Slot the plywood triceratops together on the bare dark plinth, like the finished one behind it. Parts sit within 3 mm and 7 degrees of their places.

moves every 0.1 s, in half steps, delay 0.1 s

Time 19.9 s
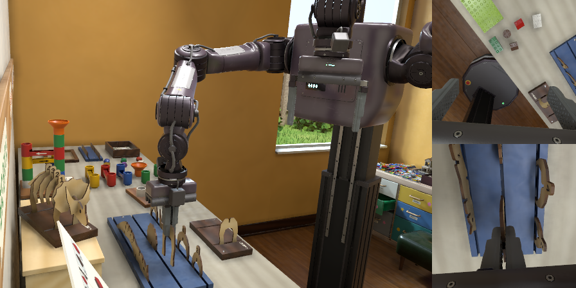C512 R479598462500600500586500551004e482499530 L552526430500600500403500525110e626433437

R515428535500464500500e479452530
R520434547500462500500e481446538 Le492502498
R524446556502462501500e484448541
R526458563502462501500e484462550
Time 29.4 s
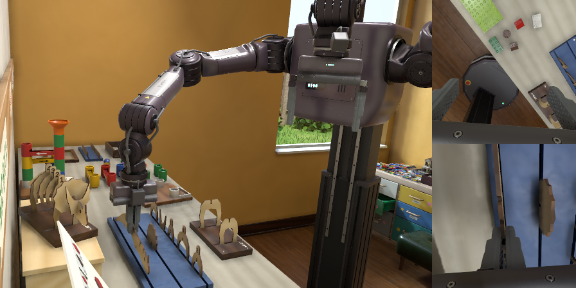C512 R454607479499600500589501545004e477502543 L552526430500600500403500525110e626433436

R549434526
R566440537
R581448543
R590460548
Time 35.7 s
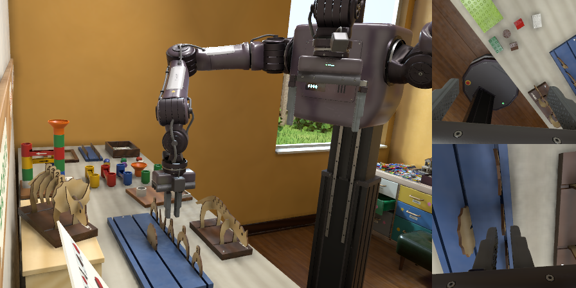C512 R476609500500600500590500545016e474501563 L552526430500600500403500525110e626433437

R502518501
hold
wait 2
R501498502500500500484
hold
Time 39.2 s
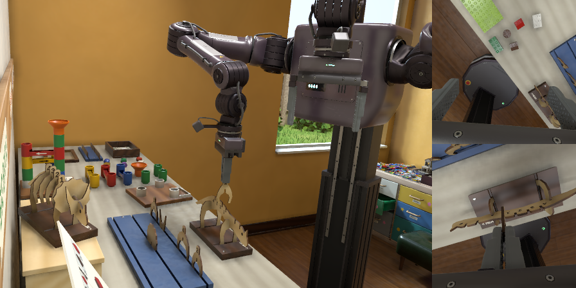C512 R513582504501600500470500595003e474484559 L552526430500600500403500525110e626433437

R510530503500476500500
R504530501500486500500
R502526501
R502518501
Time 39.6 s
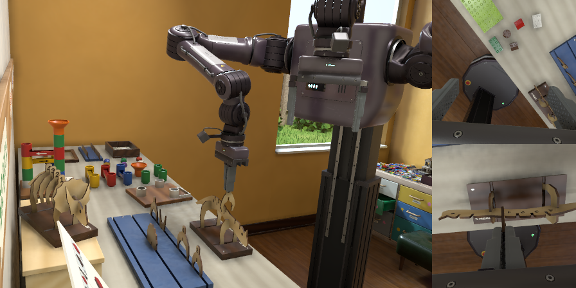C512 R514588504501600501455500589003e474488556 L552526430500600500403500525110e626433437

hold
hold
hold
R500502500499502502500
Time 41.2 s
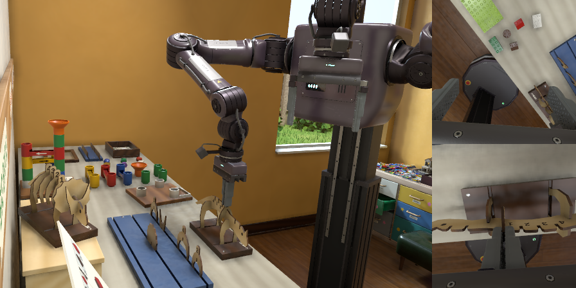C512 R514598504500600500456500590003e474493554 L552526430500600500403500525110e626433437

R502500501
hold
hold
R501500502500500500513
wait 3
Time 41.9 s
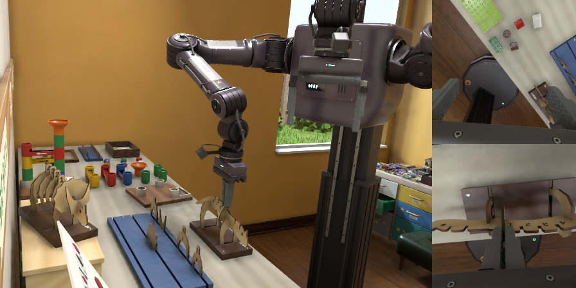C512 R514598504500600500456500590014e474493554 L552526430500600500403500525110e626433437

hold
hold
R502492501
R502482501
R500474500500504500500
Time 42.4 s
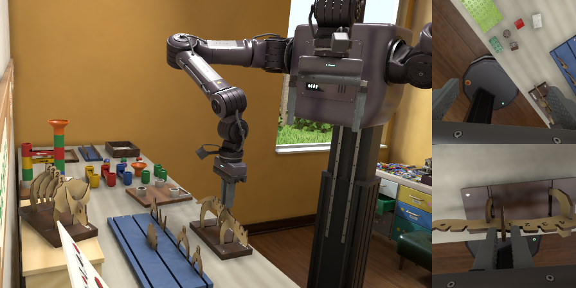C512 R514597504500600500456500590016e474492555 L552526430500600500403500525110e626433437

R500472500500510500500
R499472496500518500500
R497478487500528500500
R493484479500536500500
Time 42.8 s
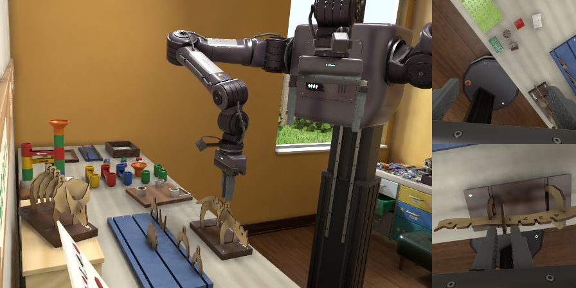C512 R514591503500600500466500594016e474490555 L552526430500600500403500525110e626433437

R490488470500538500500
R485492463500538500500
R483494456499538502500
R484498454500538500500
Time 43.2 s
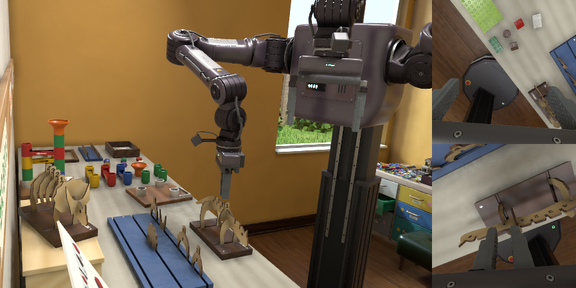C512 R510589496500600500494500600016e474490551 L552526430500600500403500525110e626433437

R484502454498538499500
R483506456500538500500
R484508454500536500500
R482510453499536502500
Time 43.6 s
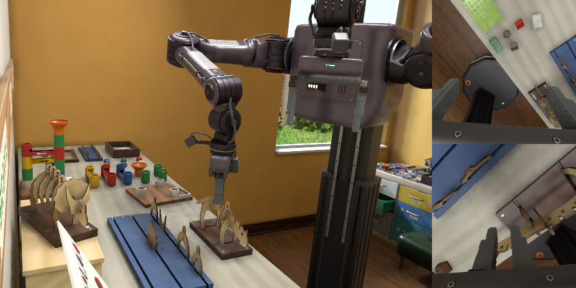C512 R507590485500600500523500597016e476493544 L552526430500600500403500525110e626433437

R482512453499538502500e513510462
R484514454498538499500e512508466
R484516454498538499500
R481518455499538502500
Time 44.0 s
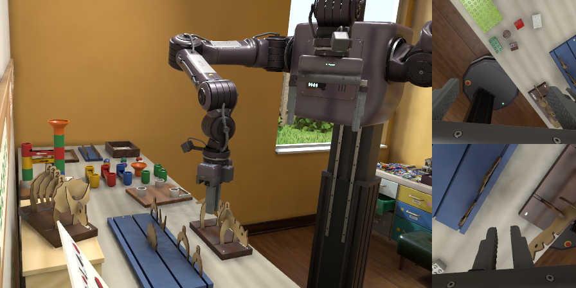C512 R502594475500600500550500587016e478495537 L552527430500600500403500525110e626434437

R482518453499536502500
R485522456498536499500
R486524461498538499500
R486526467500538500500
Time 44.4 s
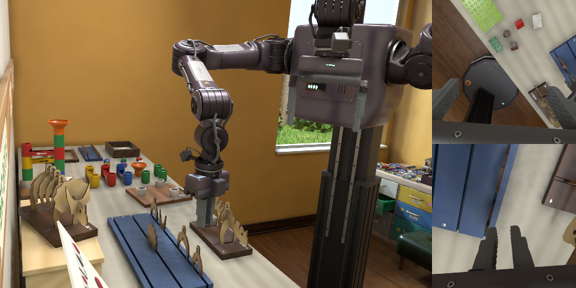C512 R498598464500600500573500569016e482500529 L552526430500600500403500525110e626433437

R490526476500538500500
R496528486499532502500
R498532493498522501500
R500532500498512499500
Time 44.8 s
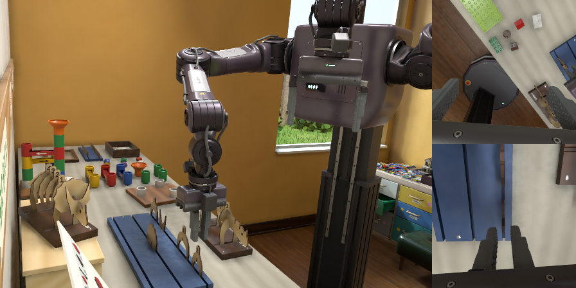C512 R496605459500600500588500548016e485506526 L552526430500600500403500525110e626433437

R499526502
R499518502
hold
hold
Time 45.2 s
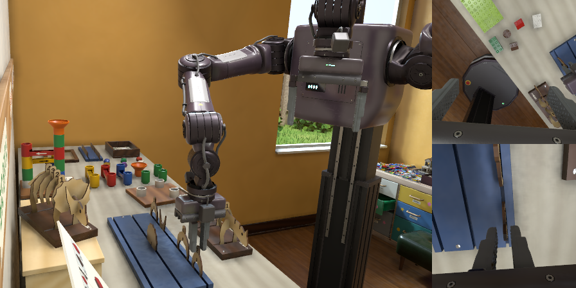C512 R496610459500600500589500545016e486508525 L552526430500600500403500525110e626433437

hold
R501498502500500500484
hold
hold
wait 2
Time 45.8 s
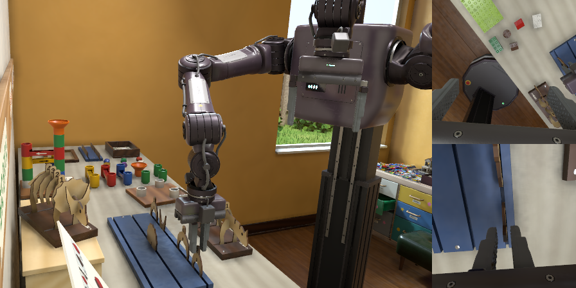C512 R496610459500600500589500545004e486508525 L552526430500600500403500525110e626433437

hold
R501494502
R499484502
R499472502499498502500
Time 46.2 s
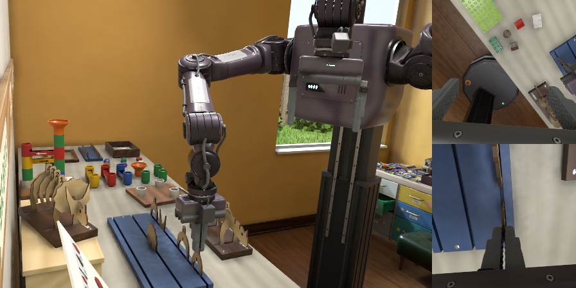C512 R496609459500600500589500545003e486507525 L552526430500600500403500525110e626433437

R501460504499492502500
R504452507500480500500e493468504
R508450517500470500500e489464509
R509448527500464500500e484466519
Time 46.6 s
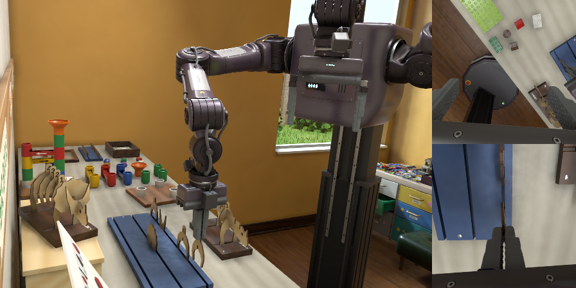C512 R497599461499600499582501557003e483501528 L552526430500600500403500525110e626433436

R512446539500462500500e479464530
R514446545500462500500
R517450552502462501500
R518454555502462501500e485454533
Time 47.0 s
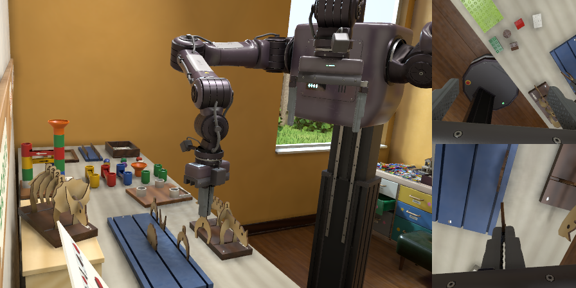C512 R500588470499600499562501578003e479493536 L552526430500600500403500525110e626433437

R518456555501462498500e488446534
R518460555501464498500e493444531
R518464555500464500500e495454534
R518468555502462501500
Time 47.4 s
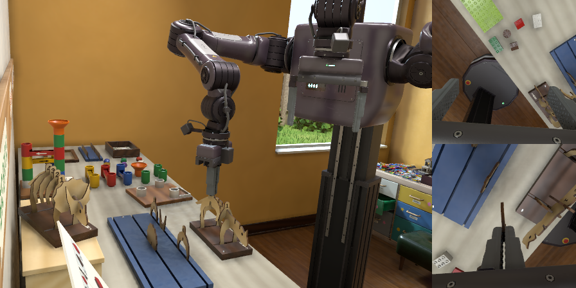C512 R503579482500600499538501593003e476481545 L552526430500600500403500525110e626433437

R518472555502462501500
R518478555500462500500
R516484554500462500500
R516490554502462501500
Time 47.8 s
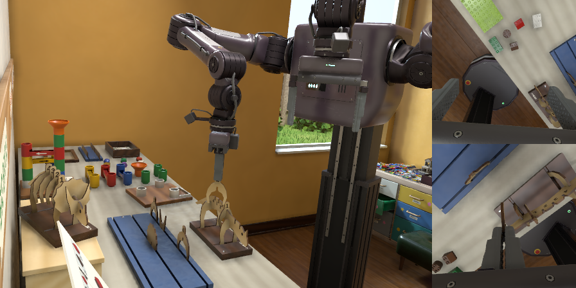C512 R507574494500600499509501600003e475478554 L552526430500600500403500525110e626433437

R519496553500464500500
R517506550501464498500
R516514546501462498500
R514524539500462500500e500504515
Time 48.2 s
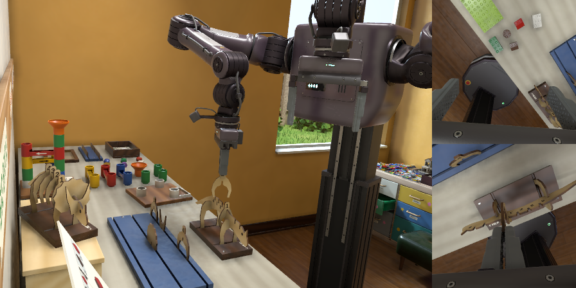C512 R510575505500600500480500598003e474479562 L552526430500600500403500525110e626433437

R510532530500462500500e501512504
R507538519500468500500e497528503
R505542512500478500500
R503538505499488502500
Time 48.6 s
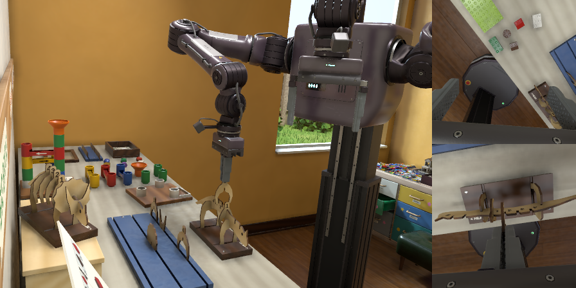C512 R512584509501600500458500591003e474483564 L552526430500600500403500525110e626433437

R502532501
R502520501
R502506501500500500500
hold
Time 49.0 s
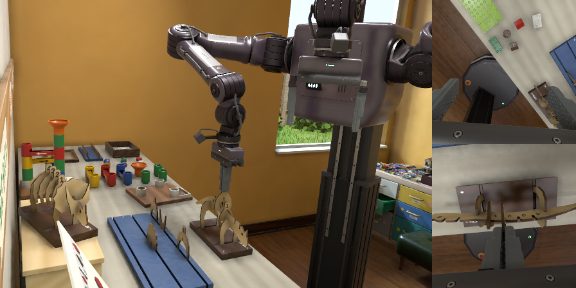C512 R512589509500600500456500590003e473486562 L552526430500600500403500525110e626433436

hold
R502502501
R502506501
R502510501
R502512501
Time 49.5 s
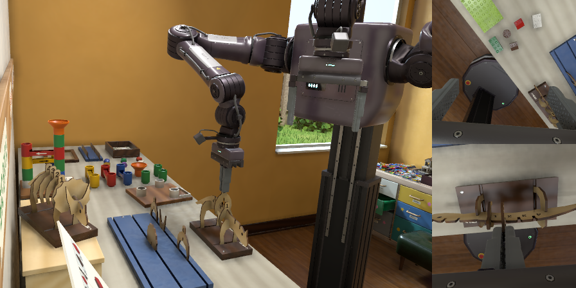C512 R512590509500600500456500590003e473486562 L552526430500600500403500525110e626433436

R501514502
R501514502
R502514501
R502512501
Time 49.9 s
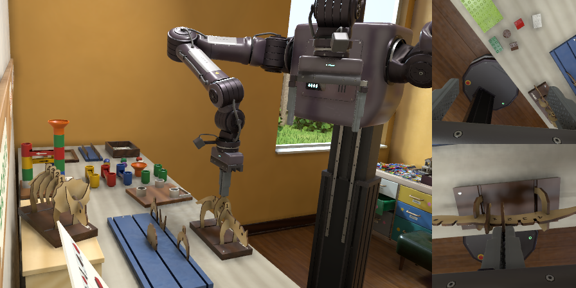C512 R512593509500600500456500590003e473488561 L552526430500600500403500525110e626433436

R502512501
R502512501
R502510501
R502508501
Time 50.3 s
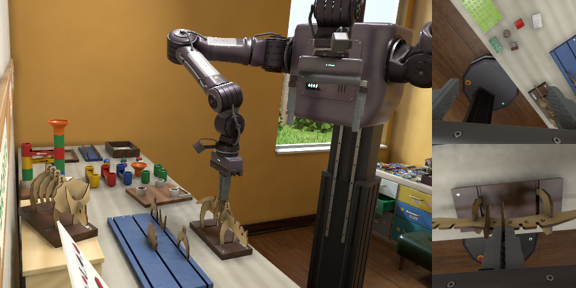C512 R512596509500600500456500590003e473490560 L552526430500600500403500525110e626433436

R502504501500500500500
R501500502
hold
hold
R502500501500500500513
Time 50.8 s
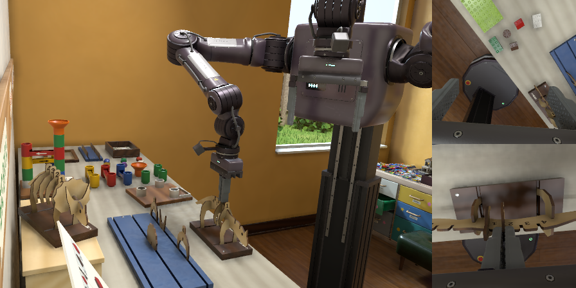C512 R512597509500600500456500590003e473490560 L552526430500600500403500525110e626433436

hold
hold
hold
hold
hold
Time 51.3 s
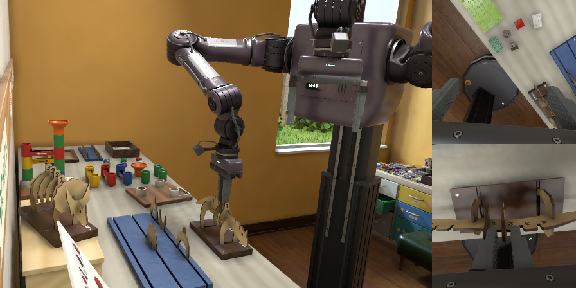C512 R512597509500600500456500590016e473490560 L552526430500600500403500525110e626433436

R501496502
R501486502
R500476500
R500472500500506500500
R499470504500514500500
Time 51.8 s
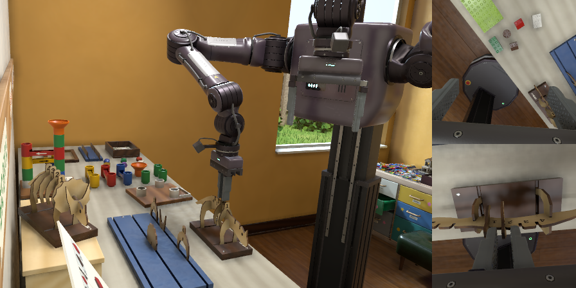C512 R512593509500600500456500590016e473488561 L552526430500600500403500525110e626433436

R490472507500524500500
R478478513500534500500e501484525
R466486518500538500500e502490538
R454490523500538500500
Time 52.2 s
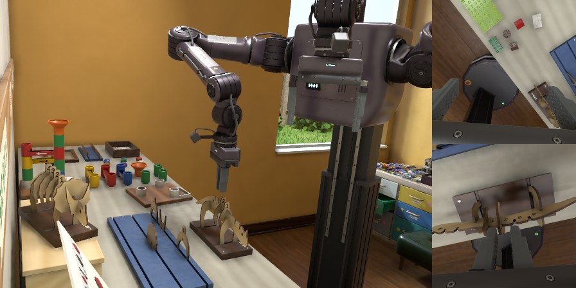C512 R508588511500600500476500597016e473485568 L552526430500600500403500525110e626433436

R447494527500538500500
R440496529500538500500
R438500530500536500500
R440504529500536500500
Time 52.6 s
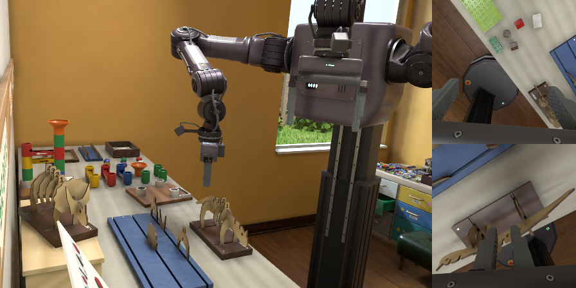C512 R495587517500600500505500600016e475486582 L552526430500600500403500525110e626433436

R440508529502538501500
R440510529502538501500
R440510529499538502500
R438512528499538502500e510500525
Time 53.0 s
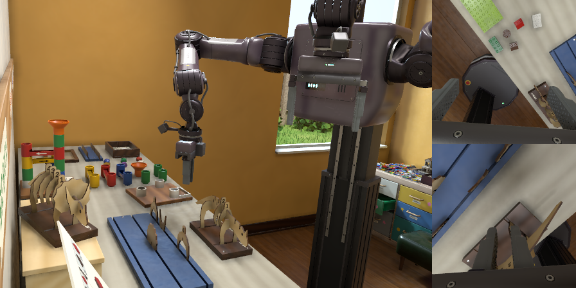C512 R481589523501600500533499594016e478488590 L552526430500600500403500525110e626433436

R438516528500538500500e504502514
R441518527500538500500e504506509
R447520527499536502500e503502503
R452520524499536502500e500504500
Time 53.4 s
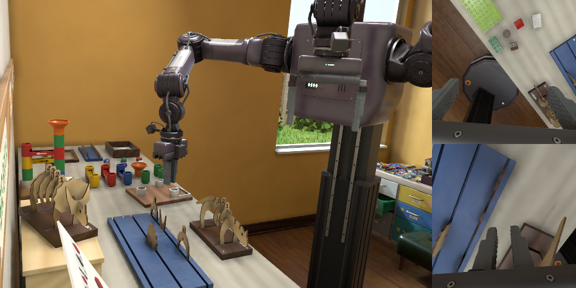C512 R468593529501600500559500581016e479489594 L552526430500600500403500525110e626433436

R462522516499538502500
R475526514500538500500
R488528507500538500500
R495528503500536500500
